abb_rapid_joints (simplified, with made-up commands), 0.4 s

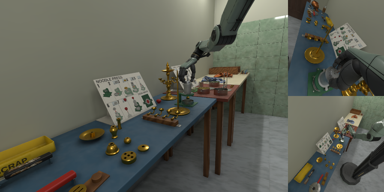R joints 49 43 48 36 -99 -102, 563 -374 186, 1 -1 -100, 56 83 0, 43, tips 20 25 149, 31 87 150, 8 87 150, -13 49 80. Torso joints 765. Base. Camera 10 646 357, 69 -69 -23, -72 -69 -8
MoveAbsJ [48.5,43.0,47.7,36.1,-98.6,-101.5], v10, fine, tool0;
g_MoveTo 42.7;
Set_thumb [19.8,25.0,149.0];
Set_index [31.2,86.8,150.5];
Set_middle [8.2,86.9,149.9];
Set_ring [-13.4,48.6,80.0];
Set_torso [765.2];
Set_base [0.0,0.0,0.0];

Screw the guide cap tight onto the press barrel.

MoveAbsJ [47.8,47.3,38.9,34.3,-99.3,-110.6], v100, fine, tool0;
Set_thumb [19.7,25.2,149.0];
Set_index [31.2,86.5,150.4];
Set_ring [-13.4,48.6,79.7];
